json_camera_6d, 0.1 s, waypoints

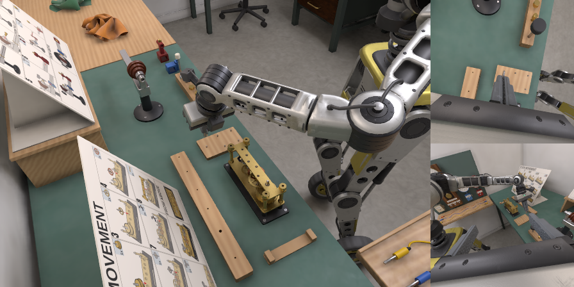R 81 -463 888, 11 92 -38, -99 11 -3, 110. L -25 -41 852, -12 36 93, 90 -36 26, 2. Base. Camera 1536, -6 -68 -73
{"right": {"position": [0.081, -0.463, 0.888], "rotation": [-0.010, -0.384, -0.923, -0.993, 0.110, -0.035], "gripper": 0.110}, "left": {"position": [-0.025, -0.041, 0.852], "rotation": [-0.421, -0.863, 0.279, 0.899, -0.355, 0.257], "gripper": 0.002}, "base": [0.000, 0.000, 0.000]}

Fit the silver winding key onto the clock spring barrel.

{"right": {"position": [0.081, -0.463, 0.888], "rotation": [-0.010, -0.383, -0.924, -0.993, 0.109, -0.035], "gripper": 0.110}, "left": {"position": [-0.019, -0.062, 0.814], "rotation": [-0.421, -0.863, 0.279, 0.899, -0.356, 0.256], "gripper": 0.000}, "base": [0.001, 0.000, 0.000]}
